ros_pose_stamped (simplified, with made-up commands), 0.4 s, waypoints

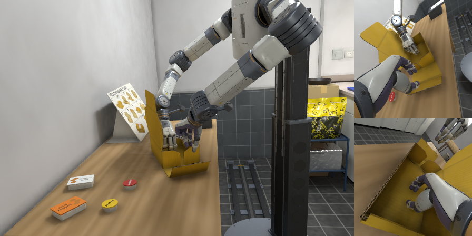R 457 -34 818, 3 1 -100, -8 100 1, 32, tips 15 24 124, 24 71 125, 6 71 125, -10 40 66, -21 39 59. L 418 227 921, 4 -17 -99, -22 96 -17, 26, tips 15 -27 124, 23 -67 126, 6 -67 125, -10 -40 66, -21 -39 59. Base. Camera 633 1199 1275, -17 -96 -24, -98 19 -7
right_pose: {position: {x: 0.4574, y: -0.0343, z: 0.8177}, orientation: {x: -0.040, y: 0.999, z: 0.004, w: 0.016}}
right_gripper: {position: 0.0325}
right_thumb: {thumb_x: 0.0150, thumb_y: 0.0237, thumb_z: 0.1241}
right_index: {index_x: 0.0239, index_y: 0.0712, index_z: 0.1254}
right_middle: {middle_x: 0.0062, middle_y: 0.0713, middle_z: 0.1252}
right_ring: {ring_x: -0.0099, ring_y: 0.0401, ring_z: 0.0661}
right_little: {little_x: -0.0215, little_y: 0.0390, little_z: 0.0593}
left_pose: {position: {x: 0.4175, y: 0.2268, z: 0.9210}, orientation: {x: -0.112, y: 0.990, z: -0.086, w: 0.012}}
left_gripper: {position: 0.0255}
left_thumb: {thumb_x: 0.0147, thumb_y: -0.0267, thumb_z: 0.1244}
left_index: {index_x: 0.0233, index_y: -0.0670, index_z: 0.1259}
left_middle: {middle_x: 0.0064, middle_y: -0.0674, middle_z: 0.1255}
left_ring: {ring_x: -0.0098, ring_y: -0.0401, ring_z: 0.0659}
left_little: {little_x: -0.0213, little_y: -0.0389, little_z: 0.0594}
base: {forward: 0.0000, left: 0.0000, turn_left: 0.000}

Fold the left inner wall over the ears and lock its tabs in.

right_pose: {position: {x: 0.4563, y: -0.0375, z: 0.8109}, orientation: {x: -0.041, y: 0.999, z: -0.001, w: 0.015}}
right_gripper: {position: 0.0315}
right_thumb: {thumb_x: 0.0151, thumb_y: 0.0253, thumb_z: 0.1238}
right_index: {index_x: 0.0242, index_y: 0.0717, index_z: 0.1256}
right_middle: {middle_x: 0.0062, middle_y: 0.0711, middle_z: 0.1249}
right_ring: {ring_x: -0.0100, ring_y: 0.0403, ring_z: 0.0657}
right_little: {little_x: -0.0210, little_y: 0.0385, little_z: 0.0591}
left_pose: {position: {x: 0.4166, y: 0.2591, z: 0.9028}, orientation: {x: -0.075, y: 0.972, z: -0.220, w: 0.035}}
left_thumb: {thumb_x: 0.0148, thumb_y: -0.0264, thumb_z: 0.1245}
left_index: {index_x: 0.0233, index_y: -0.0672, index_z: 0.1260}
left_middle: {middle_x: 0.0063, middle_y: -0.0671, middle_z: 0.1256}
left_ring: {ring_x: -0.0100, ring_y: -0.0405, ring_z: 0.0664}
left_little: {little_x: -0.0210, little_y: -0.0393, little_z: 0.0592}
base: {forward: 0.0000, left: -0.0002, turn_left: 0.000}
